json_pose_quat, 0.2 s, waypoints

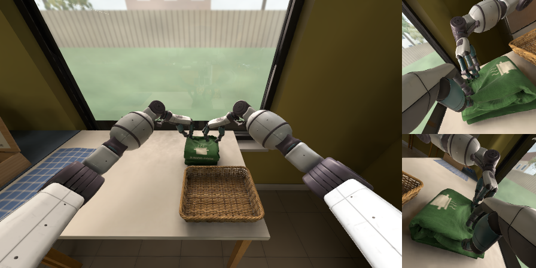R 890 -69 84, 3 16 -99, 19 97 16, 38, tips 21 29 154, 30 87 155, 5 87 155. L 913 73 94, 6 -26 -96, -24 94 -26, 0, tips 19 -49 153, 33 -64 155, 6 -58 152. Base. Head 0 35. Camera 232 0 583, 82 0 -57, 0 -100 0
{"right": {"position": [0.890, -0.069, 0.084], "rotation": [0.010, 0.094, 0.992, 0.080], "gripper": 0.038, "thumb": [0.021, 0.029, 0.154], "index": [0.030, 0.087, 0.155], "middle": [0.005, 0.087, 0.155]}, "left": {"position": [0.913, 0.073, 0.094], "rotation": [0.013, -0.122, 0.984, -0.133], "gripper": 0.000, "thumb": [0.019, -0.049, 0.153], "index": [0.033, -0.064, 0.155], "middle": [0.006, -0.058, 0.152]}, "base": [0.000, 0.000, 0.000], "head": [0.000, 0.609]}

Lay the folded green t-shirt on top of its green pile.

{"right": {"position": [0.890, -0.069, 0.074], "rotation": [0.010, 0.094, 0.993, 0.075], "thumb": [0.022, 0.029, 0.154], "index": [0.030, 0.088, 0.155], "middle": [0.005, 0.088, 0.155]}, "left": {"thumb": [0.025, -0.076, 0.142], "index": [0.028, -0.043, 0.146], "middle": [0.007, -0.054, 0.150]}}
